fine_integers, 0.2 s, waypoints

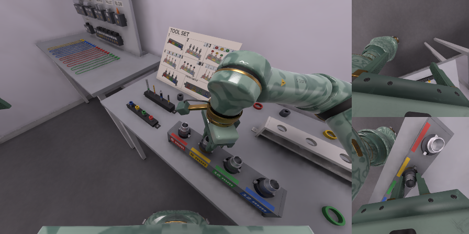R 341 -98 986, 1 1 -100, 100 7 1, 31. L 313 401 1113, 0 1 -100, 98 19 0, 110. Base. Head 0 50. Camera 170 0 1305, 64 0 -76, 0 -100 0
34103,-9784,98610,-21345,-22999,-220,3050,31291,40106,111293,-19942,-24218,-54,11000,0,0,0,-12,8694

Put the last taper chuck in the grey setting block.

34070,-9763,97827,-21311,-22974,-202,2041,31256,40124,111298,-19943,-24219,-60,11000,3,-3,-2,-12,8694
